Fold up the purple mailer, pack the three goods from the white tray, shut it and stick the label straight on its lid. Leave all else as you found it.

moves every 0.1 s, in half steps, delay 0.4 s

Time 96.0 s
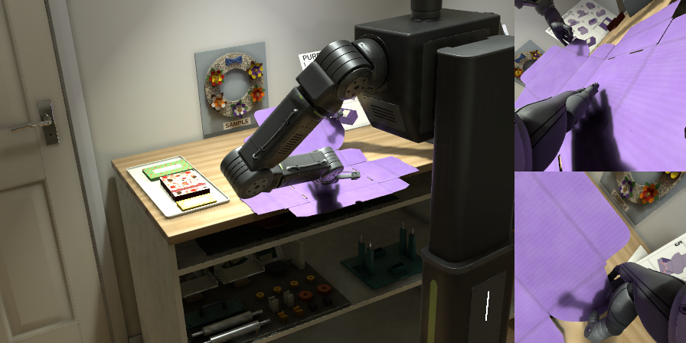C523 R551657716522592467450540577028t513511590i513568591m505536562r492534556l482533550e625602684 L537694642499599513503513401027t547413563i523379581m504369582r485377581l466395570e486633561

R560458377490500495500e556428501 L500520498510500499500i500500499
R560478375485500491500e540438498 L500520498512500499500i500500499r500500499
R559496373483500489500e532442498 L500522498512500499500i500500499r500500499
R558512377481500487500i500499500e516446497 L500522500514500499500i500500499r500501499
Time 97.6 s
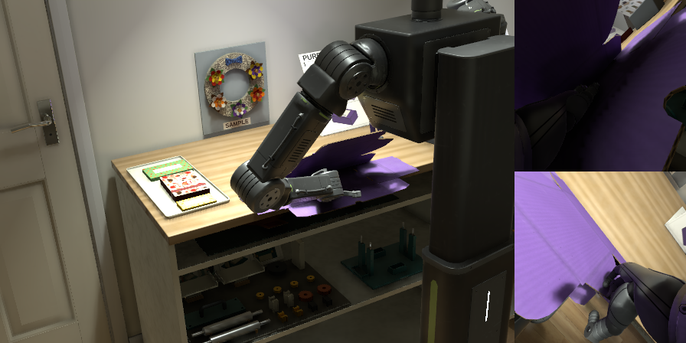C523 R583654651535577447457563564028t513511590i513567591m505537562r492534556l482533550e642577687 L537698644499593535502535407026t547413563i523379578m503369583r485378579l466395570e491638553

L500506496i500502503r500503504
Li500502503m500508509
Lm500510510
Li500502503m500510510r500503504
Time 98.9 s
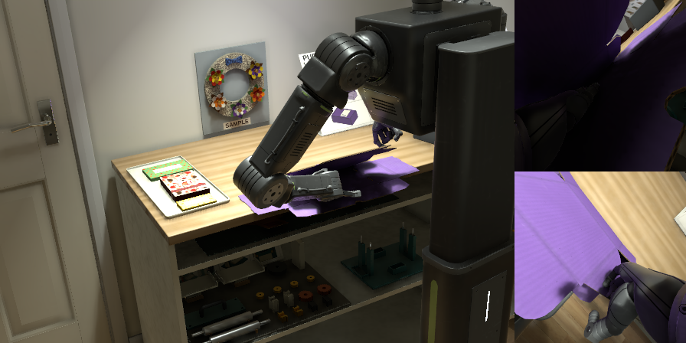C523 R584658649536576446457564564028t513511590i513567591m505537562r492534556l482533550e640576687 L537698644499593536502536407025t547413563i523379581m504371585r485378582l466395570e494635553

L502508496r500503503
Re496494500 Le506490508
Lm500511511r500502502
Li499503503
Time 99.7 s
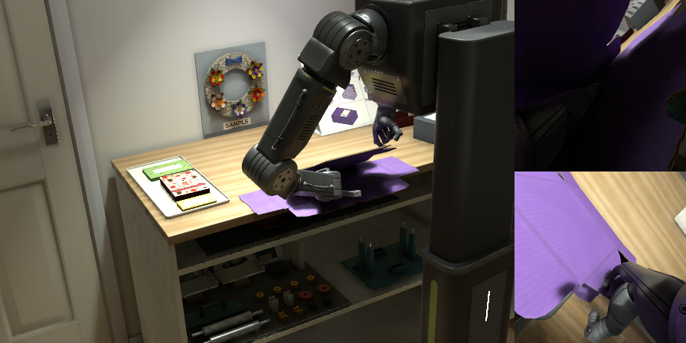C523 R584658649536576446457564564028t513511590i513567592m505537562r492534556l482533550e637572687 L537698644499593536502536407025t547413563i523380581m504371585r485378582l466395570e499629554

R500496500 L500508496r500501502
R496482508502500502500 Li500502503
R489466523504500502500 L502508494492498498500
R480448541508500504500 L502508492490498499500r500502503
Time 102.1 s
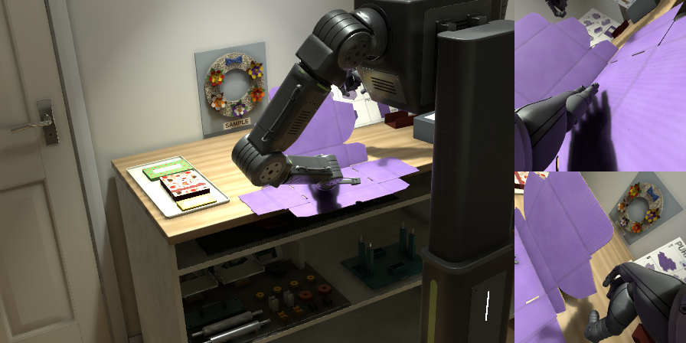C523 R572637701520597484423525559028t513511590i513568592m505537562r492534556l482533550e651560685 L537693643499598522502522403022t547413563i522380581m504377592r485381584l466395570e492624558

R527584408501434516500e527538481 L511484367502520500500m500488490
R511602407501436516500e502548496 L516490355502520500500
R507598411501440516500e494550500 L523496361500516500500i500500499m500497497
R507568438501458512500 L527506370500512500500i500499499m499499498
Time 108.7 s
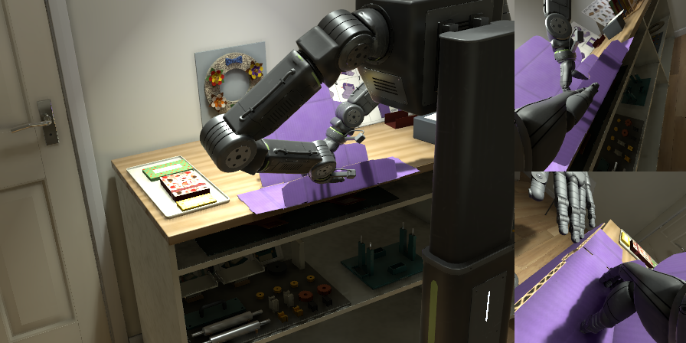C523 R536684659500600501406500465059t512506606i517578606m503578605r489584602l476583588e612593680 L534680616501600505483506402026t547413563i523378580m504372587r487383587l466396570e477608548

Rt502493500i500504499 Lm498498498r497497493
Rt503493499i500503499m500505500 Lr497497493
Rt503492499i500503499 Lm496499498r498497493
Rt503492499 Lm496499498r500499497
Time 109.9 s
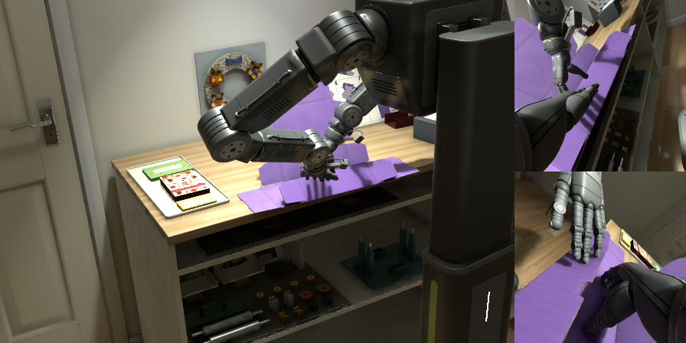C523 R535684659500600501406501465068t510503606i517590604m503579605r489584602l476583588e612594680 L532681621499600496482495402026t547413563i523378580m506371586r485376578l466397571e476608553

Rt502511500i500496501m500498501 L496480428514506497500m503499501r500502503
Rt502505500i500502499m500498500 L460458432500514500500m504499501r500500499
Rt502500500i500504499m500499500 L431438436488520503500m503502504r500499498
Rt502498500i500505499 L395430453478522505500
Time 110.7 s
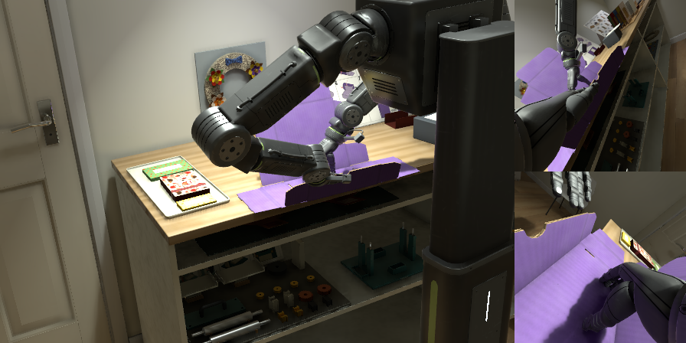C523 R535684659501600501406501465065t511505606i517584605m503581605r489584602l476583588e612593680 L529672601503599513475513404027t547413563i523378580m503369583r486380584l466397571e472592528

R512502499t502496499 L397466594468504510500
R514494499t502495500 L409474605470502510500
R516486497 L416478611474500509500
R536486496t500499500 L422482620476500509500
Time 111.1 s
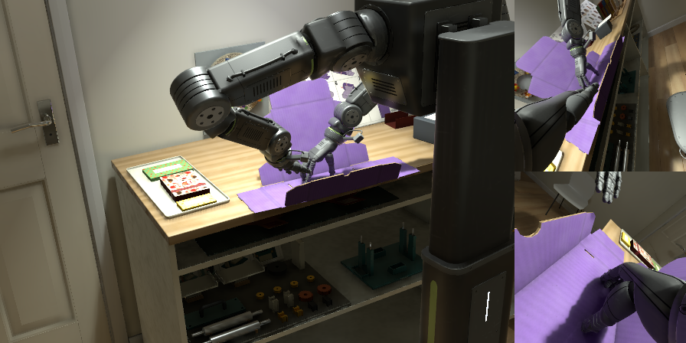C523 R535684659500600501406500465067t511503606i517587605m503580605r489584602l476583588e612594680 L504663603496600492466492406026t547413563i523378580m504371585r486380585l466397571e467578532

R560488495t500497499i501498500m500501500 L429486626480500507500
R570494494 L453490599486500507500
R564498495 L477494555
R544508494i500502499 L495498518
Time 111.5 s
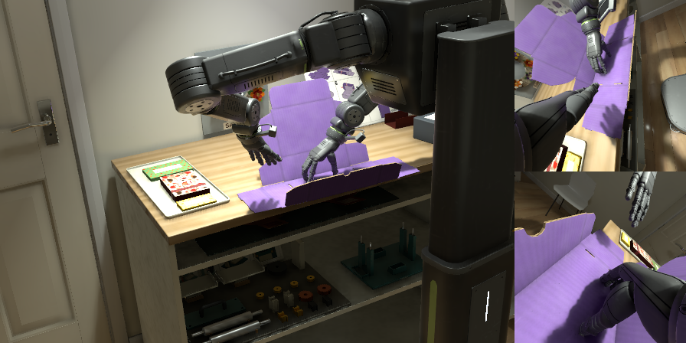C523 R536683659500600500406500465073t513498605i517586605m503582605r489584602l476583588e616593681 L488659621491596475466474410026t547413563i523378580m504371585r486380585l466397571e463578550

R524518493
R508518496
R502512498
Ri500506498
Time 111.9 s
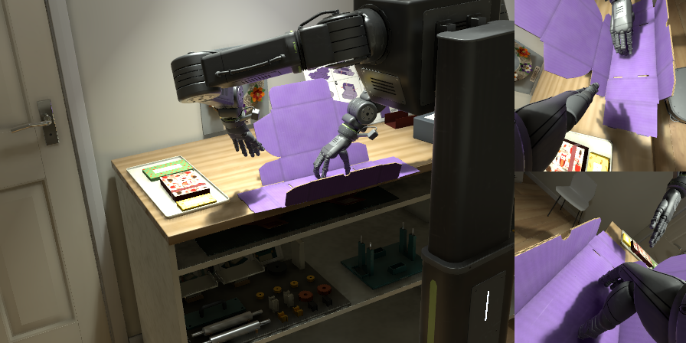C523 R547682659500600500406500465073t512496605i518581607m503583605r489584602l476583588e626593682 L480658636488594467467465412026t547413563i523378580m504371585r486380585l466397571e464579563

Ri500507497
Ri500508497
Ri500507496
Li500502502r500499498
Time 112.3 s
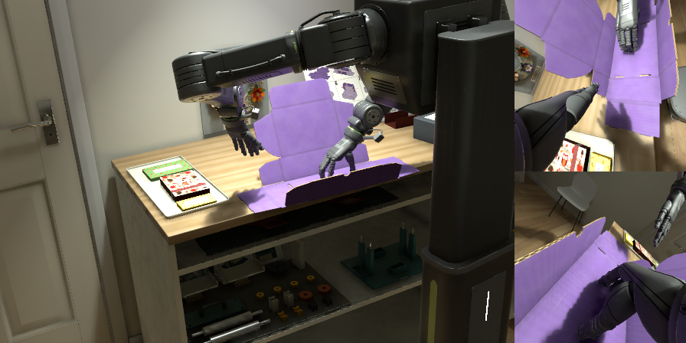C523 R548684658499600500406499465073t512495604i518580607m503583605r489584602l476583588e626594681 L479658635488594468467466412026t547413563i523378580m504371585r486380585l466397571e464579563

Ri500499499 Lt508504501i499502502m500501501
Ri500497501 Lt523524511i498505504m500504502r500501500
Lt522554525i496507506m500508504r501503501l502499500
Rt500499500 Lt497580533i496508507m500515505r503504501l505498499
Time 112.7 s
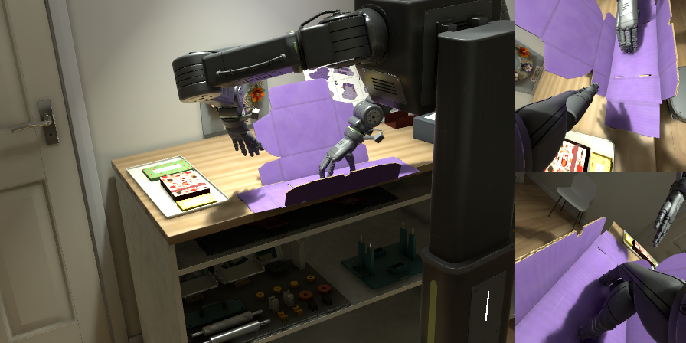C523 R548684658499600500406499465076t512496604i517586605m503583605r489584602l476583588e626594681 L479658636488594468467466412026t547413563i523378580m504371585r486380584l466397571e464579563

Rm500500501 Lt459589522i497506505m500514503r503506502l507499500
Lt445569505r502504500l506499499
Lt459540493m500503499
Lt480518491i500501500
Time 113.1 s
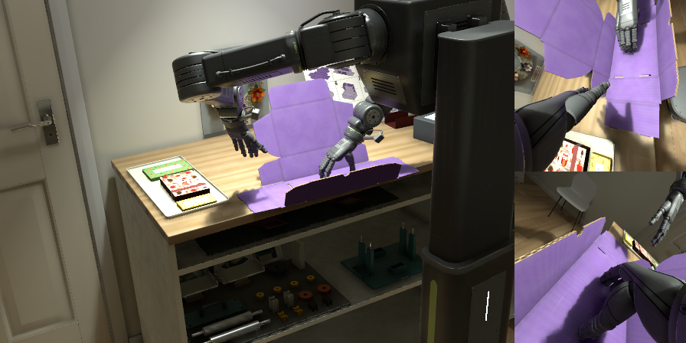C523 R548684658499600500406499465075t512496604i517584605m503584605r489584602l476583588e626594681 L479658636488594468467466412052t570446580i520385586m504377589r486383588l467396571e464579563

Lt494507493
Rt501499500m500500501 Lt496503496
R502506500 L499504516t498501498
R498510504500506498500 L493516560496500500500e514510569
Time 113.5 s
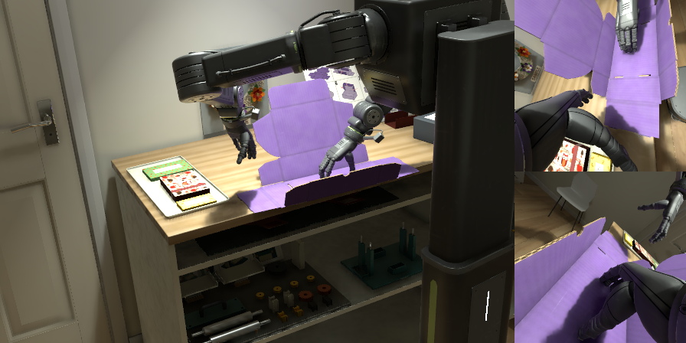C523 R548684658499600500406499465076t512495605i517584605m503584605r489584602l476583588e626594681 L479658636488594468467466412081t518527595i518389590m504389591r489389588l473395570e464579563

R496512508500508498500 L493532591494500502500
L501552586
R500512508 L509570558
Rt500501500m498500502 L513586527
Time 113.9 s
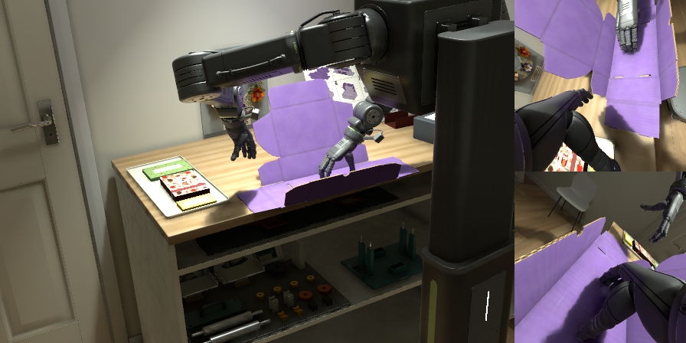C523 R548684658499600500406499465076t513495605i517584605m503584605r489584602l476583588e626594681 L479658637488594468467465412081t513531589i518390590m504389591r489389588l474395570e465580566

R502512502502502496500 L514586507500506502500
R502512502m497500502 L521568485502520500500
L524542469504532500500
Rt499502500m496500502 L527520450508534498500
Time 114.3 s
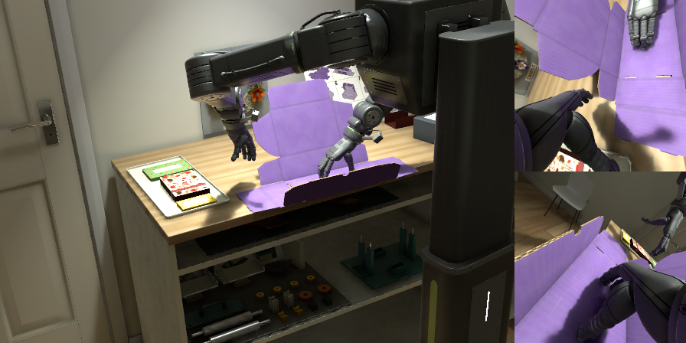C523 R547684659498600499405498468077t514494605i517584605m506583605r489584602l476583588e626595681 L479667650487593465467463413081t513531589i518390590m504389591r489389588l474395570e470586580

L527508443510532495500e481494451
L533498442512530491500
Rm496500501 L536492452513532489500
L540490464515538485500i501500501
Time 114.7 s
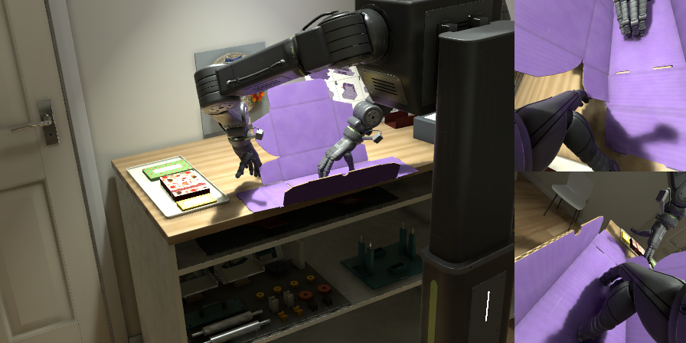C523 R547684659498600500405498468076t513494604i517584605m505583605r489584602l476583588e627595681 L482678647483593468457464417081t513531589i517390589m504389591r489389588l474395570e471591579

L545492474517542485500
Rt501502501m496500502 L551494481515542483500i502500500
L555494487511536487500
Rt502503501 L544496492
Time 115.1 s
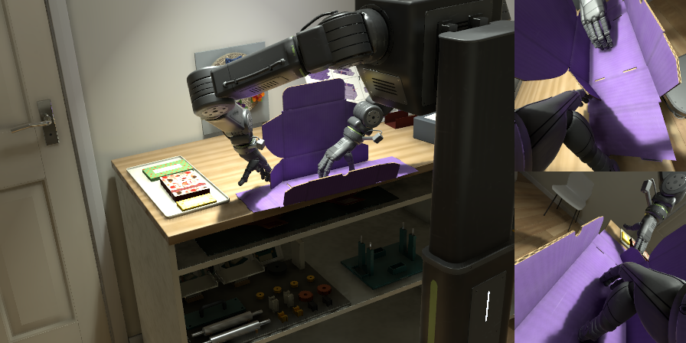C523 R547684659498600500405498468076t512495604i517584605m504584605r489584602l476583588e626595681 L488678639483596478440472425081t513531589i517390589m504389591r489389588l474395570e468590570

hold
L508498500500502498500i499500500
Rt503502500
hold
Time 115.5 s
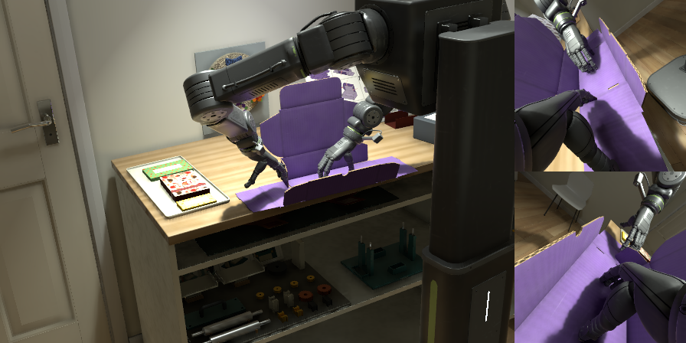C523 R547684659498600500405498468076t511495604i517584605m503584605r489584602l476583588e626595681 L496677636487599490423484439081t513531589i518390590m503390591r489389588l474395570e468591567

Lr501500499
R500500500500500500500
Rm498499501
R500500500
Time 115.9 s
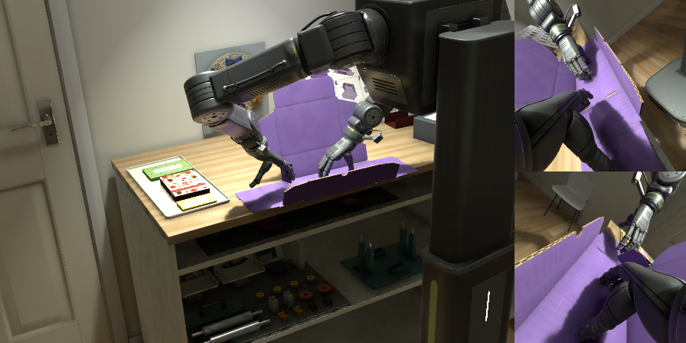C523 R547684659498600500405498468076t512496604i517584605m503584606r489584602l476583588e626595681 L498677635488599491421485440081t513531589i518390590m504389591r489389588l474395570e468591567

Rt502501501
Rm500499500
R502504498m500499499 L510498497r501499500
R504510500502502496500t501500500 L530496496502502500500
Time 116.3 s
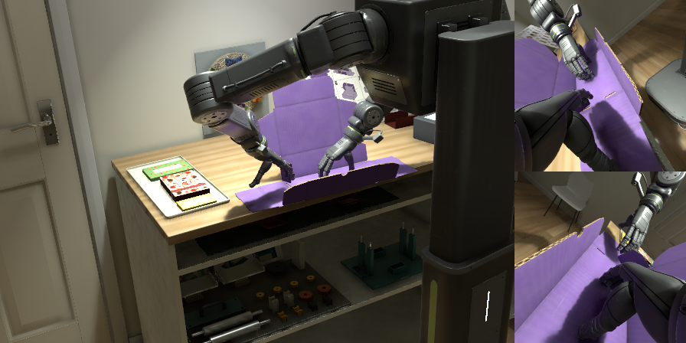C523 R547684659497600499405497468075t513496604i517584605m502584606r489584602l476583588e627595681 L498677636488599491421485440081t513531589i518390590m504389591r489389587l474395570e468591567

R504514502502504494500m501499499 L552496499502498498500
L567498509502484498500
R506514500500502496500t500499500 L571502522502468498500
Rt500499500m501499501 L566510537502460500500
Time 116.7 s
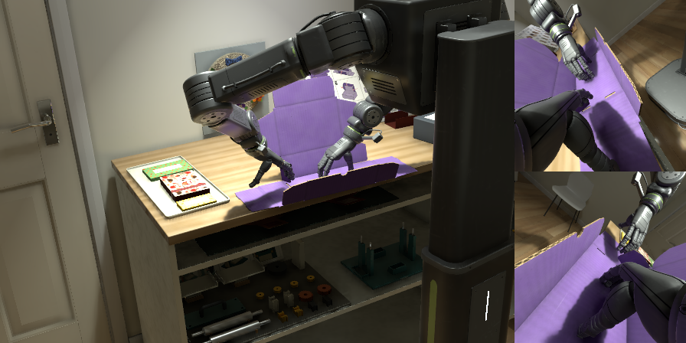C523 R547684659498600500405498468075t514496605i517584605m502583606r489584602l476583588e627595681 L499677635488599491421485440081t513531589i518390590m504389591r489389588l474395570e468591567

Rm501498502 L555514547500456500500r499500500
L543516548500454500500
L530514542500454500500
Rt499499499 L515510527r497502501
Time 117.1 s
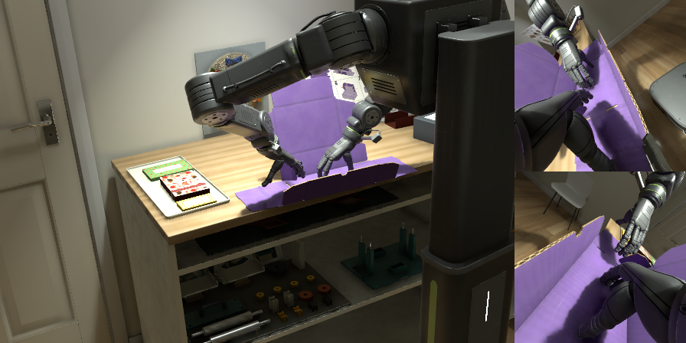C523 R547684660499600500405499469075t513496605i517584605m503584604r489584602l476583588e626596681 L509677637490599490428486432081t513531589i518390590m504389591r490389588l474395570e470594570

R504514500 L500504502500490500500r497503502
Rm501497502 L478490465500520500500r496504503
L460482432500540500500
Rt498499500m501496502 L442480419500546500500r496504504
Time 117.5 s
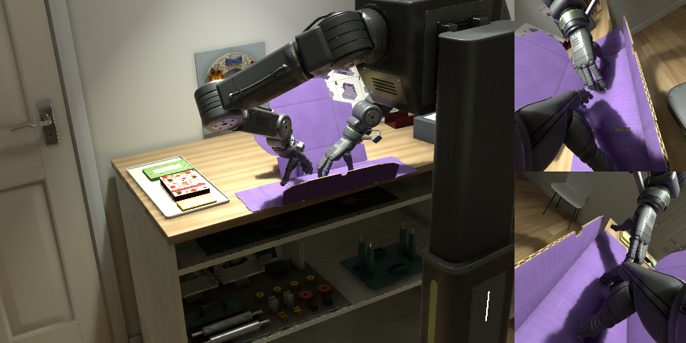C523 R547684660499600500405499470075t513496605i517584605m503585605r489584602l476583588e626596681 L517679645493599488448486416081t513531589i518390590m504389591r492387586l474395570e474600574

L433490413500538498500r497503502
L433510407502518496500r499500500e476462427
L435526401504498496500r501499499
L429528404506484494500r502498499
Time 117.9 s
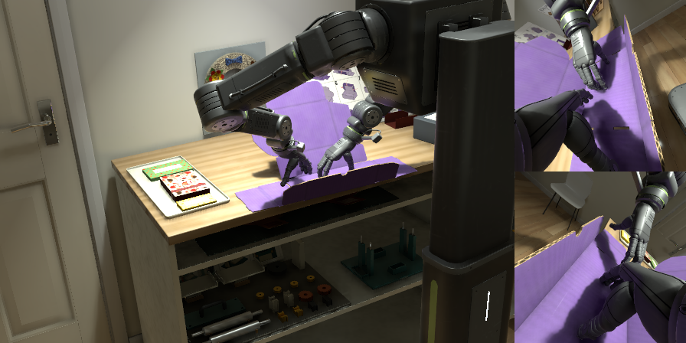C523 R547684660499600500405499470076t514495604i517584605m503584605r489584602l476583588e627596681 L513678639491599490439486422081t513531589i518390590m504389591r489390588l474395570e470594568

Rt497500500m500497502 L425520408508476494500
L427512414508470494500r501499499
L445508411510466493500
L487508399510464493500
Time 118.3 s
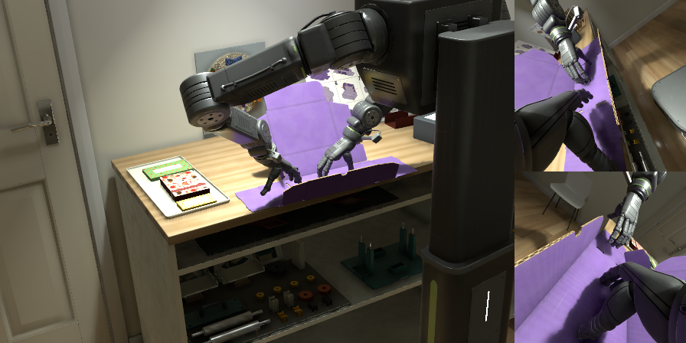C523 R547684660498600500405498470076t514495604i517584605m504584605r489584602l476583588e627596681 L501679623492599493431489428081t513531589i518390590m504389591r488390588l474395570e466589554

L531510396508468494500
L566512422506480496500
Rt498501500 L582512462
Rm501496502 L582512498
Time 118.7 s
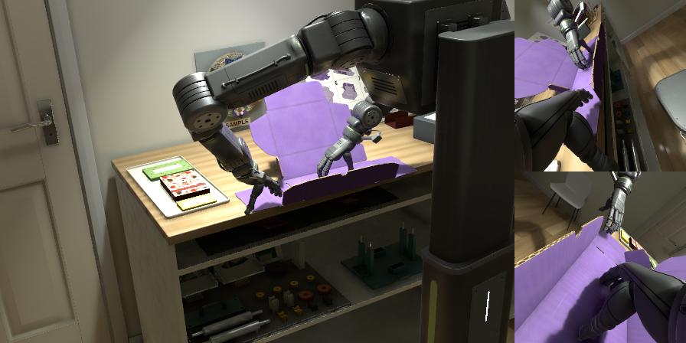C523 R547684660498600500405498470076t513495604i517584605m503584605r489584602l476583588e627596681 L490682608497600497445496417081t513531589i518390590m504389591r489389588l474395570e467585538

L565510521
L532506542500502500500
Rm501496502 L497500560498510502500
L470494580492524506500
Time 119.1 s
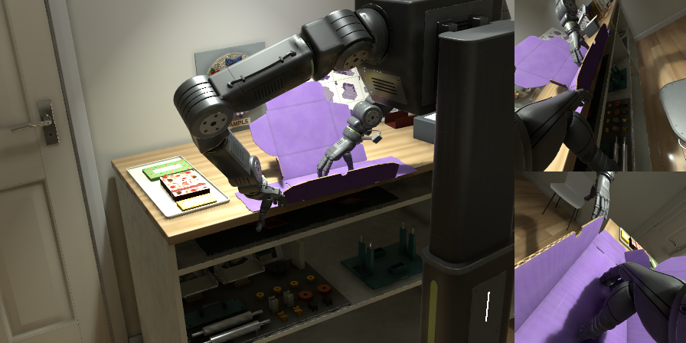C523 R547684660498600500405498470076t512495604i517584605m503584605r489584602l476583588e626596681 L501684596500600500454500411081t513531589i518390590m504389591r490389587l474395570e471588528

L457486592487538511500
Rm501496502 L457478604483554513500
L470474608485566513500
L490474607490572509500
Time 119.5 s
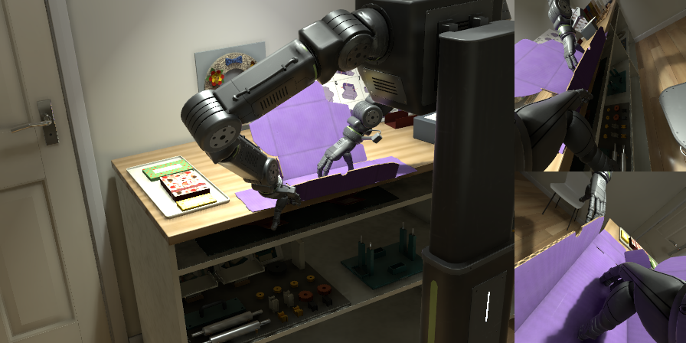C523 R547684660498600500405498470076t512495604i517584605m503584605r489584602l476583588e626596681 L505685603499600499452499412081t513531589i518390590m504389591r490389587l474395570e470592535

L511478600494566504500
L533484586498552502500
Rt498501500m501496502 L552490569500534500500m499499499
L566496545
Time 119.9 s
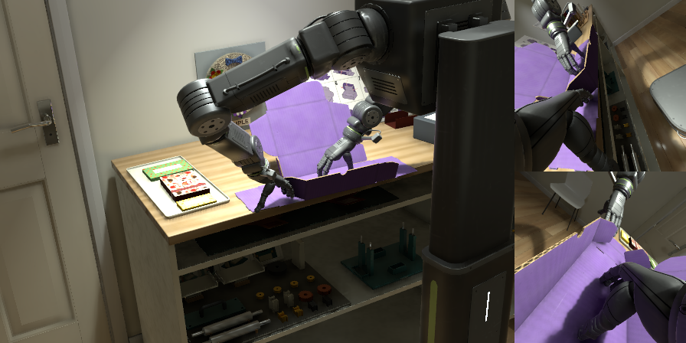C523 R547684660498600500405498470076t512495604i517584605m504584605r489584602l476583588e627596681 L498682620491599492427488432081t513531589i518390590m504390591r490389588l474395570e467591556

L573502520
L576510492502502498500i500498499
R506514498 L569514472
Rt498501500 L550514469504500496500i501498499
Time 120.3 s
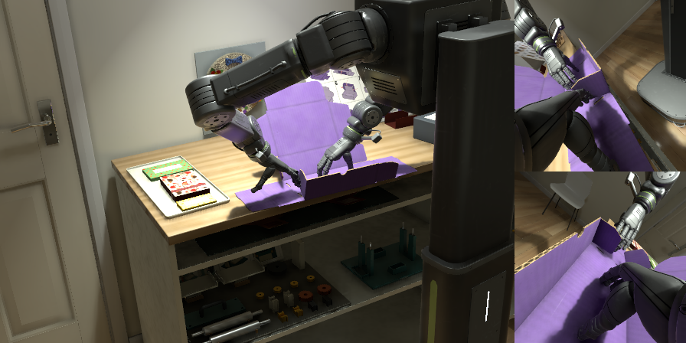C523 R547684660498600500405498470076t512495604i517584605m504584605r489584602l476583588e627596681 L504680635488599494411486457081t513531589i518391591m504389591r490389587l474395570e470594571

Li501499499
Rm500495502 L498500498500500498500
L473492513498500502500
L445482521
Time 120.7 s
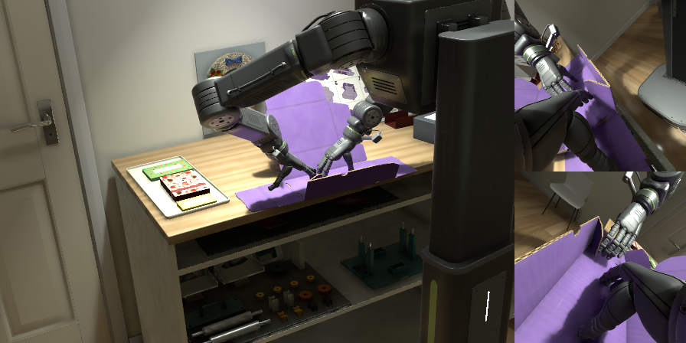C523 R547684660498600500405498470076t512495604i517584605m504584605r489584602l476583588e627596681 L516681634488599495410487458081t513531589i517390590m503389590r490389587l474395570e472597571

L429472520498500504500e486474501
Rt499501500 L434450509
L454430496500498500500i500501500
L478412491502492496500
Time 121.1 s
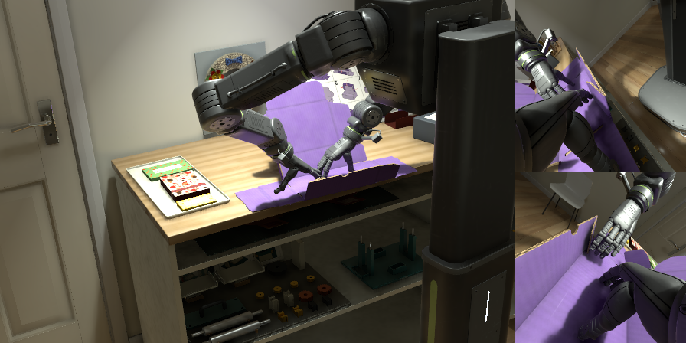C523 R547684660498600500405498470076t512495604i517584605m503584605r489584602l476583588e627596681 L515681633489599495410488458081t513531589i517389589m503389590r490389587l474395570e471596571

L491416490502486494500
L500442494502488496500
Rm500494502
Rt500501501
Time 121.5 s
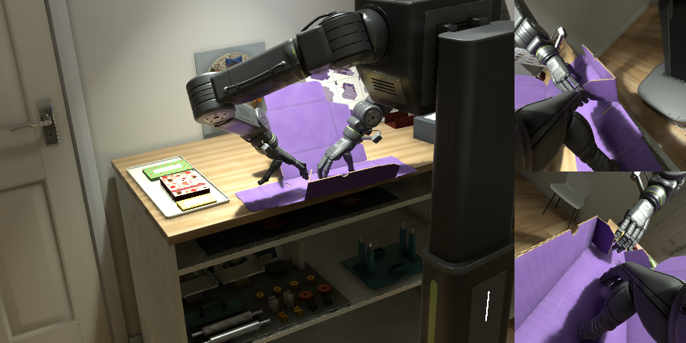C523 R547684660498600500405498470076t512495604i517584605m503584605r489584602l476583588e627596681 L505672635488599495411487457081t513531589i518390589m503389590r490389587l474395570e467589567

Rm501494502
L500500500
hold
hold
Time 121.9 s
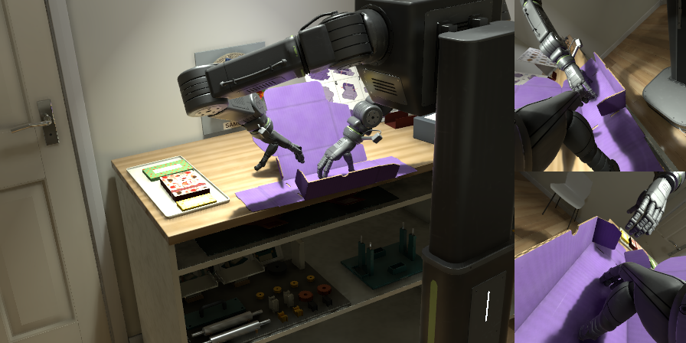C523 R547684660498600500405498470076t512495604i517584605m503584605r489584602l476583588e627596681 L504663634491599495413489452081t513531589i518390589m503389590r490389587l474395570e466586563

R506510500m501496502r500501500l500501499 L504500504t500500501i500500501m500501501r500501501
R506492506t500493498i500506499m501503502r500506500l500505497 L517494519502502496500t500494506i500506506m500506506r500506505l501504505
R511472513t500486493i500512495m501511498r500512497l500510493 L534488538504504492500t500490509i500512510m500512510r500512509l502509510
R521452521500504494500t500480490i500516492m500516494r500512495l500515490 L549486552504504492500t500489508i500513509m500512509r500512509e513510549
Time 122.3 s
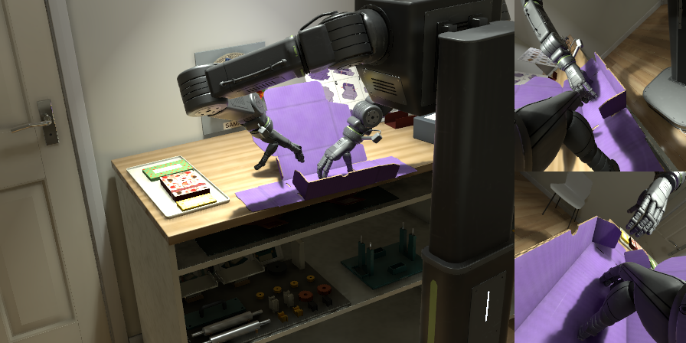C523 R547684660498600500405498470075t512496605i517584605m503584605r489584602l476583588e627596681 L504663634491599495413490452081t513531589i518390589m503389590r490389587l474395570e466586563

R541438524502512494500t500482489i500516490m499521487r500517490l498515488 L555488553504504492500t500492505i500514509m500513508r500512508l501510509e515508555
R574434530503524488500t500486490i500516489m499518487r500516489l497514486 L561492551504502494500i500513507m500513506r500511507l501511508
R602436537503536482500i500510492 L565496549504502494500t500497501i500512505m500512504r500512505l500510507
R613442546503542478500t500496496m500505495r500506495 L570502544504500494500t500495502i500506502m500510502r500511502l500506504
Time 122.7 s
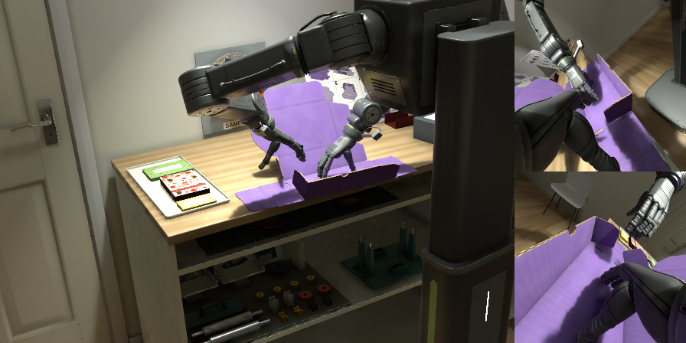C523 R548681662500600500405500470080t512483600i517594601m504593604r489594600l477591584e629592682 L508662639494600497412493453081t513523597i518400598m503399599r490399595l476402578e467588568

R611450556503544476500t500498498 L574506542504500494500t500494504i500502501m500503501r500504500
R603458563501544476500l499503496 L568512536t500492504i500503500m500503500r500503500l500501501
R596464567497542476500e565452489 L560518531504500498500t500492503l500501501
R590468569495542478500 L547536524t500495502m500502500l500503501
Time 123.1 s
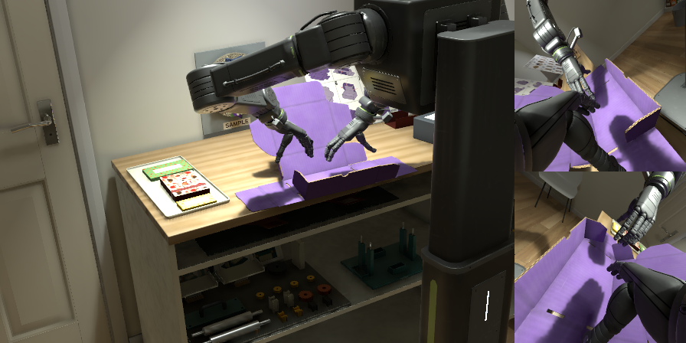C523 R563670668509600501401509488080t512470590i518609590m503611591r489610589l475603573e646586682 L519661648498600498411497454081t513517600i517414605m503414605r490413602l476413586e470590577

R588468569497540478500 L535556518t500496501e532532534
R586468570497540478500 L521572511t500497500e533538524
R580468566497538480500 L508578504t500497500e533542516
R554478545497528486500 L502574498e530540508
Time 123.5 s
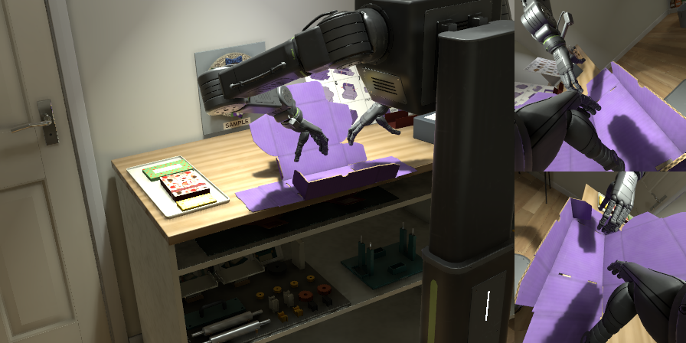C523 R581663680522598496403522512080t512469589i518610590m503611591r489611588l474604571e659579680 L530664654500600499411499454078t513508604i517417605m503416605r490416602l476415588e475594585

R529488522 L500564496
L500546496
L500532498
L500518498
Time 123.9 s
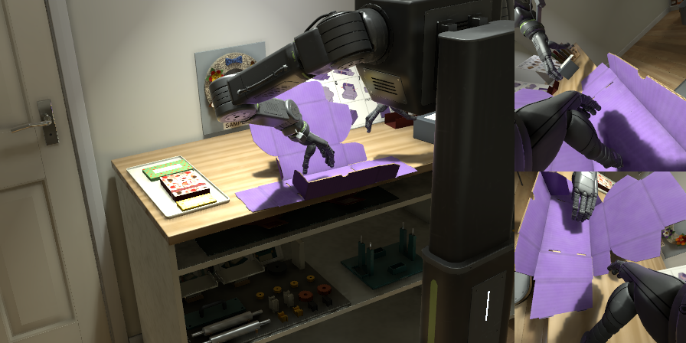C523 R594658691531594488411533532080t512469589i518610590m503611591r489611588l474604571e667573677 L532677656500600500411500454075t513505604i517417605m503417605r490416602l476417588e481601588

hold
hold
hold
hold
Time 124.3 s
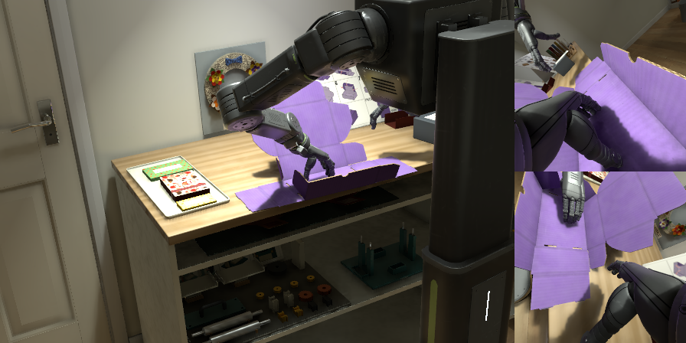C523 R596658692531594487412534534080t512469589i518610590m503611591r489611588l474605571e667573676 L532684656500600500411500454075t513504604i517417605m503417605r490416602l476417588e484604589

hold
R498500496
hold
hold
R498498498 Lm500499500
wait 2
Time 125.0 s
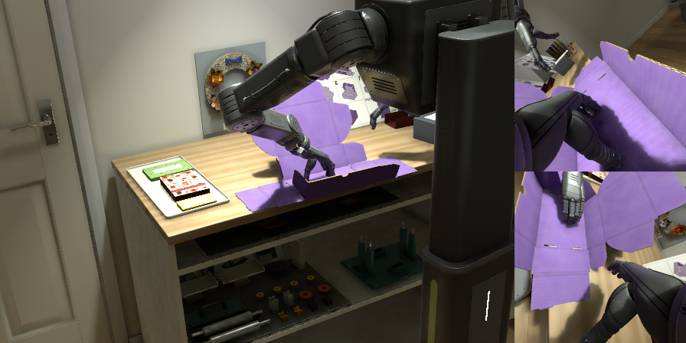C523 R595658692532594487412534534080t512469589i518610590m503611591r489611588l474605570e667573677 L533684656500600500411500454075t513504604i517417605m503417605r490416602l476417588e484604589

R471518524500504496500 L500506498
R446540543498508492500 L500512498
R442568539
R457586520 Lm500499501
R474590497500494500500 L498510496
R487578481502486500500 Lm499499502
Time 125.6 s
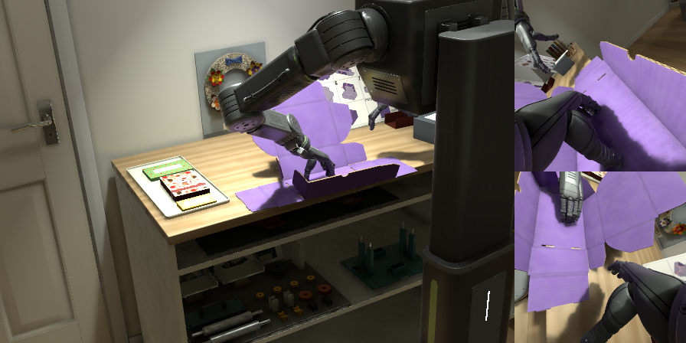C523 R592661695533593486414536536080t512469589i518610590m503611591r489611588l474605570e661575679 L533684656500600501411500454075t513504604i517417605m503417605r490416602l476417588e484605589

R502552464502476504500e486522499
R513530451502470506500
R521510441503468510500i501500500 Lt499501501
R521498437503468512500
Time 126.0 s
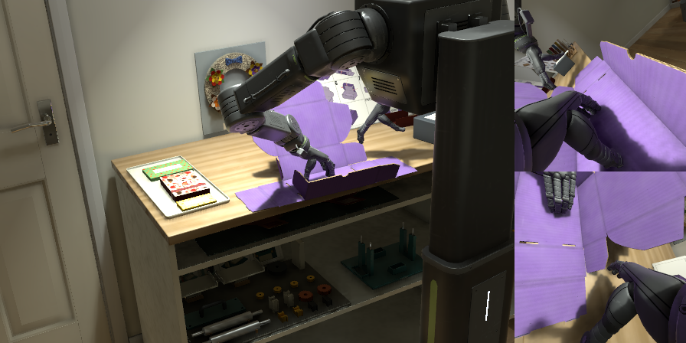C523 R586675697535593486414538534080t512469589i517610590m503611591r489611588l474605570e651583682 L532685656500600501411501454075t513504604i517417605m504417604r490416602l476417588e484605588

R513490437503468516500i502500500 Lm499499502
R501486442503464520500
R489488446501460522500
R479490449499458524500
